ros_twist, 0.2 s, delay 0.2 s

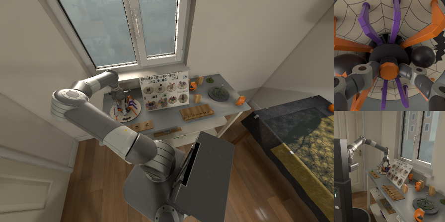R 603 -307 85, 0 0 -100, -55 83 0, 25, tips 0 -26 175, 30 122 159, 0 22 177, -30 125 157. Base. Head -63 53. Camera -26 90 829, 27 -54 -80, -89 -45 0

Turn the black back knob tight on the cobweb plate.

twist: {linear: {x: 0.000, y: -0.002, z: 0.001}, angular: {x: 0.00, y: 0.00, z: 0.00}}
gripper: {position: 0.034}
thumb: {thumb_x: 0.000, thumb_y: -0.020, thumb_z: 0.003}
index: {index_x: 0.000, index_y: 0.005, index_z: 0.000}
middle: {middle_x: 0.000, middle_y: 0.019, middle_z: 0.002}
ring: {ring_x: 0.000, ring_y: 0.000, ring_z: 0.000}
cmd_vel: {linear: {x: 0.000, y: 0.000}, angular: {z: 0.00}}
head: {pan: 0.00, tilt: 0.00}
